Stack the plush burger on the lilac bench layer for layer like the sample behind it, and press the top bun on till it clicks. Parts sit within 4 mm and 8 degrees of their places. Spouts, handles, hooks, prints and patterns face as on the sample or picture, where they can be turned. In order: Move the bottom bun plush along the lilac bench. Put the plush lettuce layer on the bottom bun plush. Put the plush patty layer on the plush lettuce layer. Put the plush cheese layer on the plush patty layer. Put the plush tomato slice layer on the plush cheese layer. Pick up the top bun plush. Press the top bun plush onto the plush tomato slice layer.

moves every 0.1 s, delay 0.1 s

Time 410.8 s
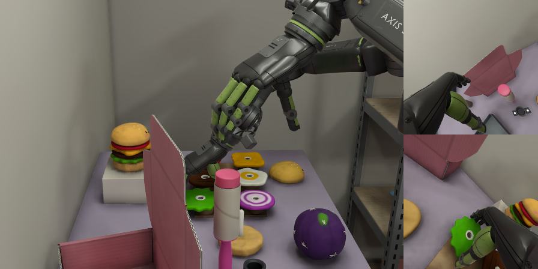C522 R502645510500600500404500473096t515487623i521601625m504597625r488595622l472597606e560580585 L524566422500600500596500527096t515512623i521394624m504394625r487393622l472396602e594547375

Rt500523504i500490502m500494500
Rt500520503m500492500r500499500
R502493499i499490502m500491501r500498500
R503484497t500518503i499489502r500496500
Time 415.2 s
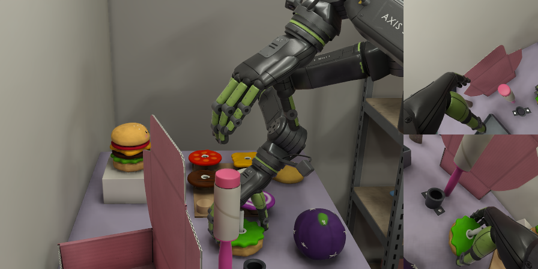C522 R524645476500600500408500461096t515490623i521601626m504599625r487594622l472596607e550587563 L524566422500600500596500527096t515512623i521394624m504394625r487393622l472396602e594547375

R501487501t500493497i500509496m500510498r500513498l500512493
R500476503t501495498i500506497r500513498l500512492
R497469515500499500500t500498499
R492467529i500504498l499504497
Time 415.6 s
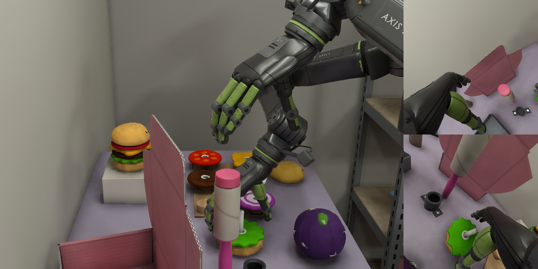C522 R524638477500600500408500461096t515484621i521605624m504609624r487608620l473606601e550585564 L524566422500600500596500527096t515512623i521394624m504394625r487393622l472396602e594547375

R489474542500499500500l499504498
R488485549500498500500
R487493552500498500500l499501499
R487497553500498500500l500499501
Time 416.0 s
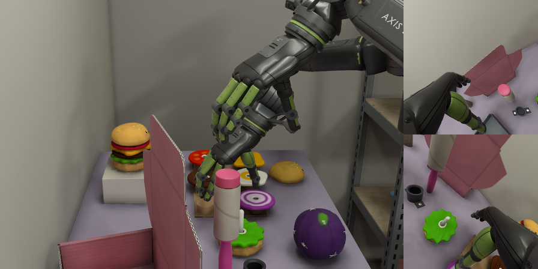C522 R518629495499600500409500458096t515484621i521605624m504610624r487610620l472609599e555577580 L524566422500600500596500527096t515512623i521394624m504394625r487393622l472396602e594547375

R487500553500498500500
R487502553500498500500
R487504553
R487505551500499500500
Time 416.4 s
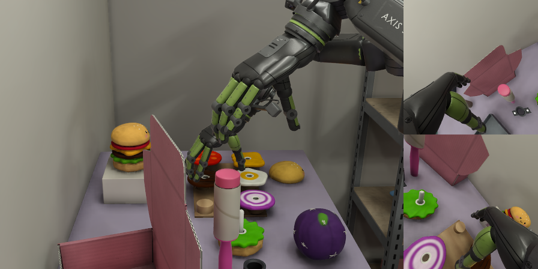C522 R512630518500600500410500456096t515484621i521605624m504610624r487610620l472608600e569572596 L524566422500600500596500527096t515512623i521394624m504394625r487393622l472396602e594547375

R489508545500498500500
R491510537
R494511523
R497510511501500500500
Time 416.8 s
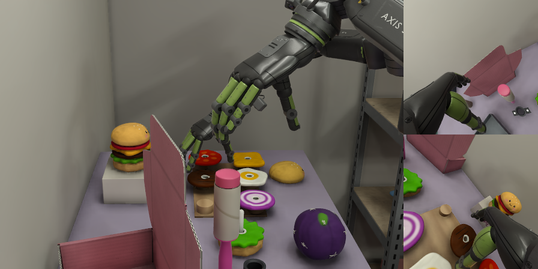C522 R507634537500600499411500454096t515484621i521605624m504610624r487610620l472608600e579569603 L524566423500600500596500527096t515512623i521394624m504394625r487393622l472396602e594547375

R500506503
R501502501
hold
hold
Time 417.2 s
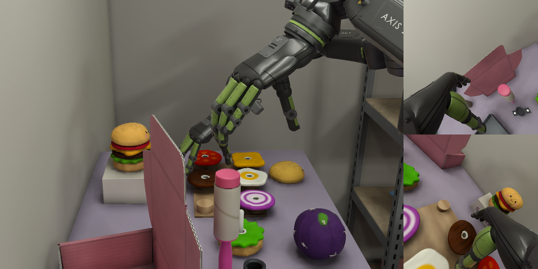C522 R506637539500600500411500454096t515484621i521605624m504610624r487610620l472608600e579569604 L524566422500600500596500527096t515512623i521394624m504394625r487393622l472396602e594547375

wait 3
R501498498
R501498497
hold
hold
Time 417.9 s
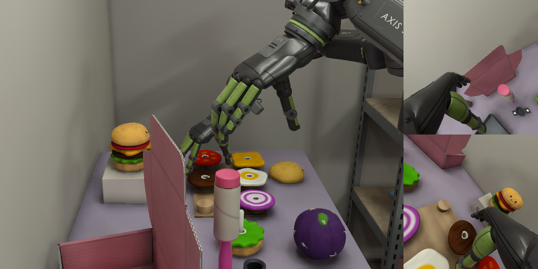C522 R506637538500600500411500454096t515484621i521605624m504610624r487610620l472608600e579569603 L524566423500600500596500527096t515512623i521394624m504394625r487393622l472396602e594547375

hold
R500507499
R499515499
R500517499
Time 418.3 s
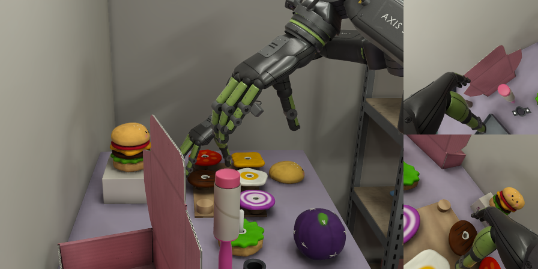C522 R506639538500600500411500454096t515484621i521605624m504610624r487610620l472608600e579570603 L524566423500600500596500527096t515512623i521394624m504394625r487393622l472396602e594547375

R501513499
R501506499
hold
hold
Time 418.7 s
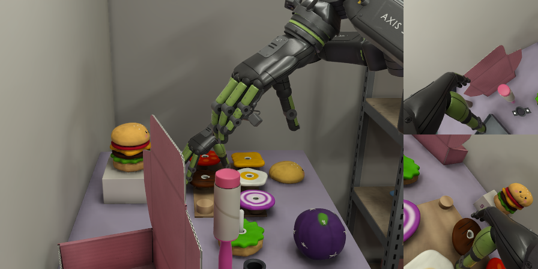C522 R505644538500600500411500454096t515484621i521605624m504610624r487610620l472608600e578572602 L524566423500600500596500527096t515512623i521394624m504394625r487393622l472396602e594547375

R501499499t501505502i500494501m500495502r500495501l500494504
Rt501506502
Rt500505502m500495501l500495503
Rm500494500r500493501l500497502
Rt500498500i501508498l500496502
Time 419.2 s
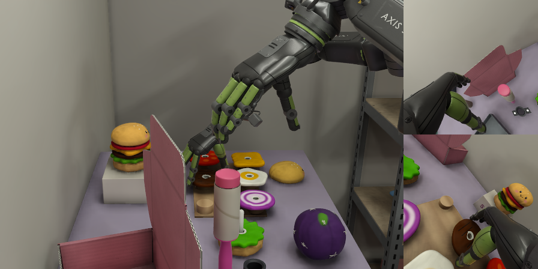C522 R505644538500600500411500454096t515489623i520596627m504605625r487605621l472602604e577572602 L524566422500600500596500527096t515512623i521394624m504394625r487393622l472396602e594547375

Rt500497499m500495500r500494500
Rm500494500r500495500l500495502
Rr500495500l500495502
Rm500495500r500495500l500494502
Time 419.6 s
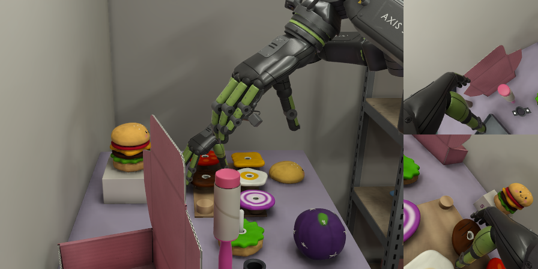C522 R505644538500600500411500454096t515486622i521603625m504598625r487597622l472595607e577572602 L524566422500600500596500527096t515512623i521394624m504394625r487393622l472396602e594547375

Rm500495500r500495500l500494501
Rm500495500r500495500l500497500
Rm500495500r500495500l499500499
Rm500495500r500495500l499502498
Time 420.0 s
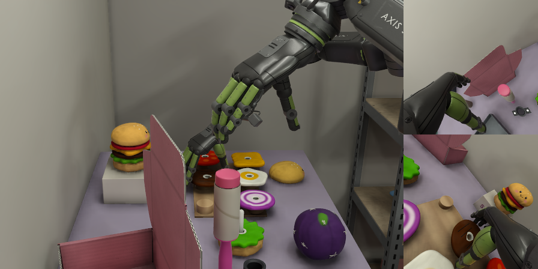C522 R505644538500600500411500454096t515486622i521604625m504592625r487591622l473583611e577572602 L524566423500600500596500527096t515512623i521394624m504394625r487393622l472396602e594547375

Rt500508502i500497501m500499500r500503500l499511497
Rt500516504i499493502m500499500
Rt500521505i499491503m500496500
R501497499t500515504m500492500
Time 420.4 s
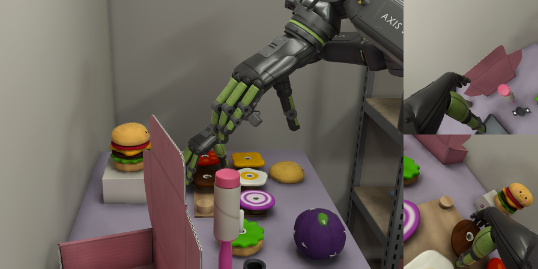C522 R505644538500600500411500454093t515489623i521601626m504592625r487591622l472593608e577572602 L524566423500600500596500527096t515512623i521394624m504394625r487393622l472396602e594547375

R502489497t499514503i500494501m500486499r500498500l500498501
R503480492t499515503m501485499e499491501
R507472480e495492498
R510469468t499517503i500498500m501488499
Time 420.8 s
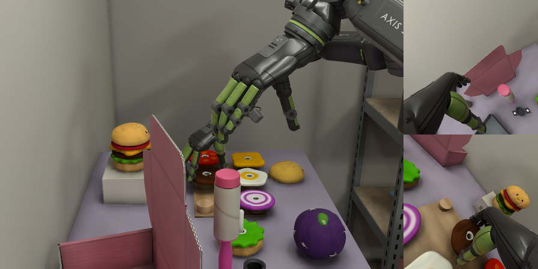C522 R506640536500600500411500454088t515490624i521594628m504592625r487590622l472591609e577570602 L524566423500600500596500527096t515512623i521394624m504394625r487393622l472396602e594547375

R514474458
R515479453
R515485450
R515488449
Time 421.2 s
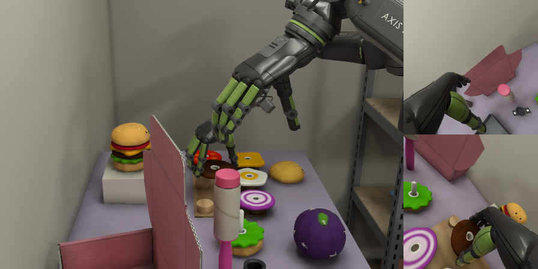C522 R511629520500600500411500454088t515490624i521593628m504591625r487590622l472591609e571570598 L524566422500600500596500527096t515512623i521394624m504394625r487393622l472396602e594547375

R516490449
R517490449
R516492449
R516494450e472503460
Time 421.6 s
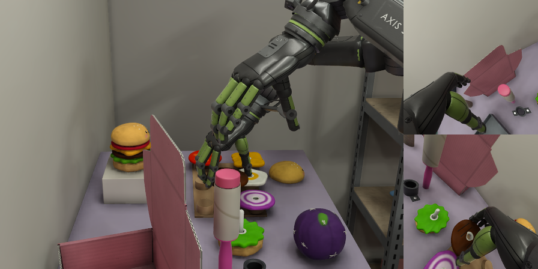C522 R518625499500600500411500454088t515490624i521593628m504591625r487590622l472591609e559573585 L524566422500600500596500527096t515512623i521394624m504394625r487393622l472396602e594547375

R514496456
R512499464
R509503476
R506505486
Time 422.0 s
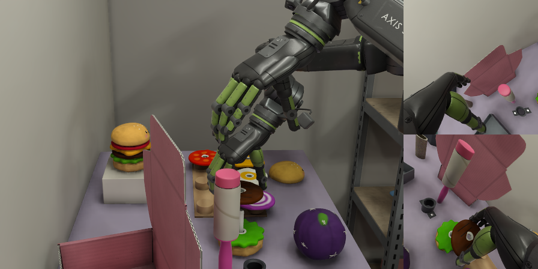C522 R524624480500600500411500454088t515490624i521593628m504591625r487590622l472591609e549575569 L524566422500600500596500527096t515512623i521394624m504394625r487393622l472396602e594547375

R503504494499499500500
hold
hold
hold
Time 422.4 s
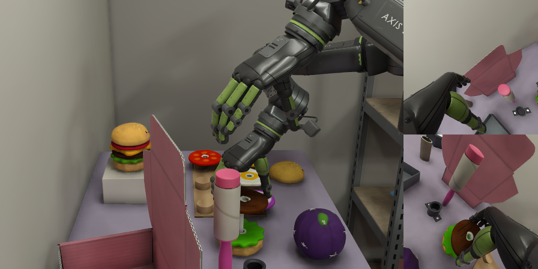C522 R525626476500600500412500453088t515490624i521593628m504591625r487590622l472591609e548577565 L524566422500600500596500527096t515512623i521394624m504394625r487393622l472396602e594547375

hold
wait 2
R501500501
hold
R501499501
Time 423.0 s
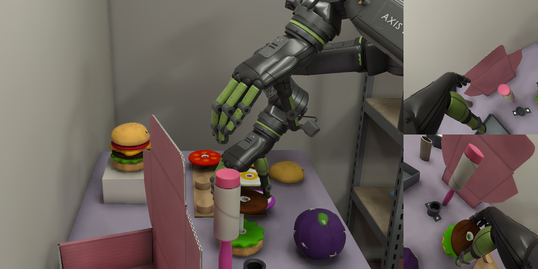C522 R525626476500600500412500453088t515490624i521593628m504591625r487590622l472591609e548577566 L524566422500600500596500527096t515512623i521394624m504394625r487393622l472396602e594547375

hold
hold
R497502498
R494507497
R496512498
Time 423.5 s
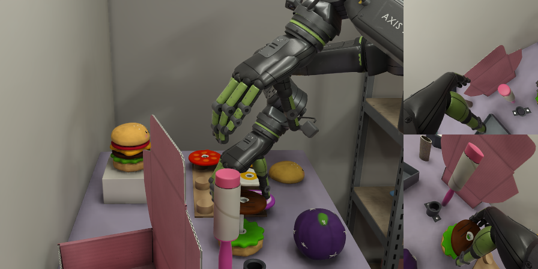C522 R524627475500600500412500453088t515490624i521593628m504591625r487590622l472591609e548577565 L524566422500600500596500527096t515512623i521394624m504394625r487393622l472396602e594547375

R499515499
R501520500
R502524501
R501523500
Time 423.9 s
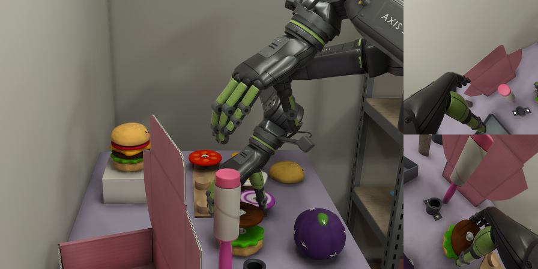C522 R523635475500600500412500453088t515490624i521593628m504591625r487590622l472591609e548580565 L524566422500600500596500527096t515512623i521394624m504394625r487393622l472396602e594547375

R500518500
R501510500
hold
hold
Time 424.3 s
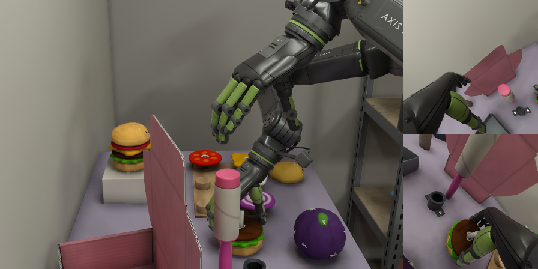C522 R523641475500600500412500453088t515490624i521593628m504591625r487590622l472591609e549584564 L524566422500600500596500527096t515512623i521394624m504394625r487393622l472396602e594547375

hold
Rt500508502i499500500m500495500
R501500500t500499500i500501500m500499500
Rt500498499i500502499m500502500r500502500l500502499
R501498500t500497499i500505499m500504500r500505500l500504498
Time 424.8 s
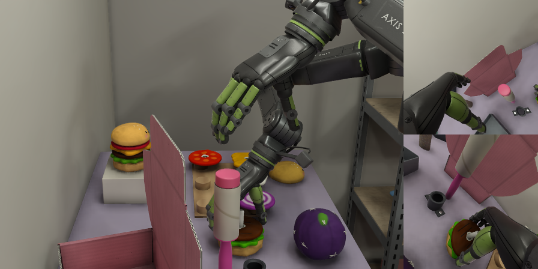C522 R523641475500600500412500453090t515488623i520593628m504592626r487590622l472591609e549584564 L524566422500600500596500527096t515512623i521394624m504394625r487393622l472396602e594547375

R501487501t500494497i500513496m500516499r500516500l500508496
R501476505500501500500t500493497i500518493m500517498r500518498l499515493
R504471520500503500500t500498499i501512495m500511498l499515493
R507474537500504500500t500502501i501505498l499509495
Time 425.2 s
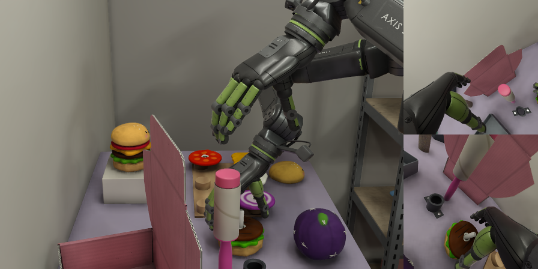C522 R523637476500600500411500454096t515482621i520603625m504606625r487605621l473597606e549582565 L524566422500600500596500527096t515512623i521394624m504394625r487393622l472396602e594547375

R508481549500505500500t500503501i500503499l500504497
R509490554500506500500i500504498r500501500
R509496555500506500500i500504498l500502499
R509499555501506500500l499504498
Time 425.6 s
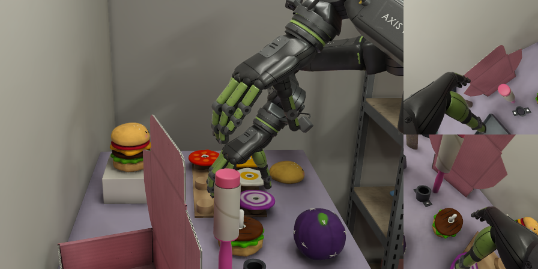C522 R526629495500600499408499461096t515484621i521607624m504610624r487610620l473604602e557576582 L524566422500600500596500527096t515512623i521394624m504394625r487393622l472396602e594547375

R509500555501506500500l499502498
R509500555500506500500l499503498
R509501555500506500500l499503498
R509500555500507500500
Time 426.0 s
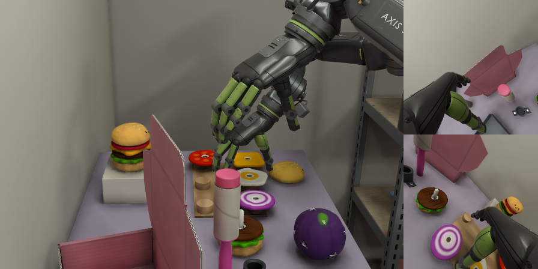C522 R529629519499600500405499469096t515484621i521605624m504610624r487611620l473605602e575570601 L524566422500600500596500527096t515512623i521394624m504394625r487393622l472396602e594547375

R509501555500507499500
R509501555501506499500
R509503555501506500500
R509504554500506500500
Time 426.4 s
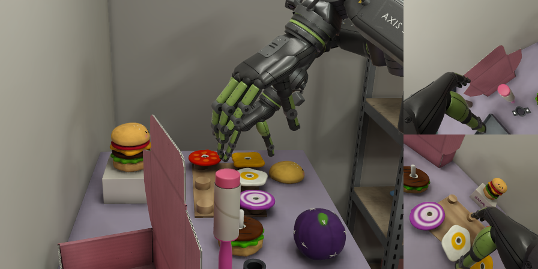C522 R532630543500600500402500478096t515484621i521605624m504610624r487611620l472607600e597562612 L524565423500600500596500527096t515512623i521394624m504394625r487393622l472396602e594547375

R508507548500505500500e536486505
R507509539500505500500e527492503
R505511525
R503510513
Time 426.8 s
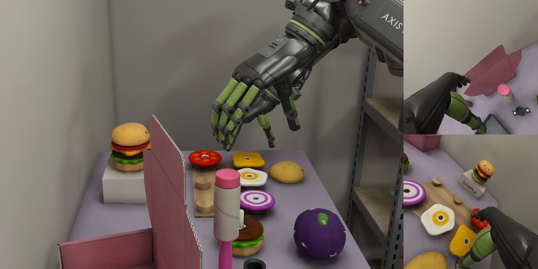C522 R535633564500600499401500486096t515484621i521605624m504610624r487611620l472607600e613555615 L524566423500600500596500527096t515512623i521394624m504394625r487393622l472396602e594547375

R501507505501501500500
hold
hold
hold
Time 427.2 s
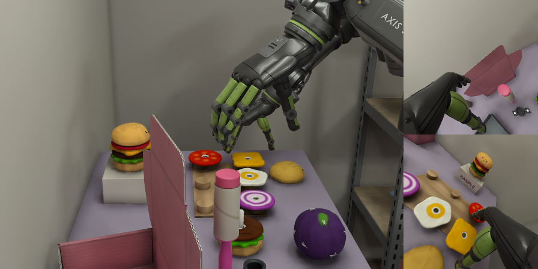C522 R535637568500600500401500488096t515484621i521605624m504610624r487611620l472607600e613555615 L524566422500600500596500527096t515512623i521394624m504394625r487393622l472396602e594547375

hold
hold
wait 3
R500508499t500503502i500498501m500499500r500494502l500496503
R499517500t500506502i500496502m500498501
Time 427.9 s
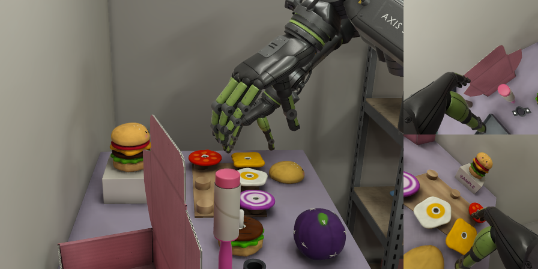C522 R535637568500600500401500488096t515484621i521605624m504610624r487610620l472607600e613555615 L524566422500600500596500527096t515512623i521394624m504394625r487393622l472396602e594547375

R499518500t500504501i500499500m500495501
R500514499t500504501i500499500m500499500
R501507499t500509502i500497501m500499500
Rt500500501i500505499m500498501
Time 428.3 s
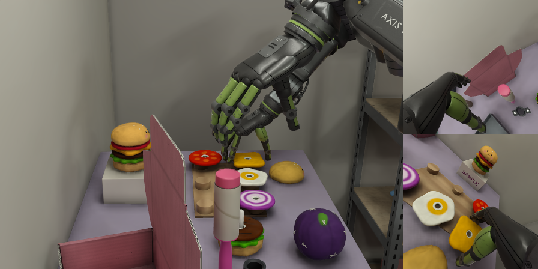C522 R534644568500600500401500488096t515490623i521598626m504606624r487605622l472602604e609557614 L524566423500600500596500527096t515512623i521394624m504394625r487393622l472396602e594547375

Rm500498501
hold
Rt500507501i500498500m500495500r500496500l500496502
Ri500498500
